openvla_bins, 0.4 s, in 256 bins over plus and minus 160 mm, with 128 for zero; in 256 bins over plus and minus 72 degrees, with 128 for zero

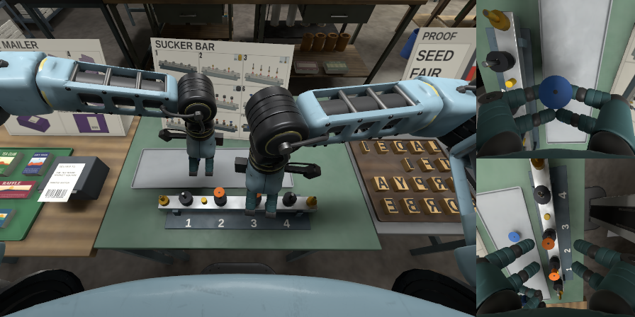R 48 74 434, 1 54 84, -13 84 -53, 50, tips 19 -35 118, 19 31 115, -19 31 115, -19 -31 115. L -92 10 535, -8 52 85, 0 -85 53, 9, tips 19 12 108, 19 -13 108, -19 -7 105, -19 8 105. Base. Head 0 57. Camera 561, 0 -54 -84

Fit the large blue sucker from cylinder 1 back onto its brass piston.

191 110 138 128 128 128 106 128 128 128 128 128 128 128 128 128 128 128 128 124 171 94 129 113 138 0 128 128 128 128 128 128 128 128 128 128 128 128 128 128 128 128 128
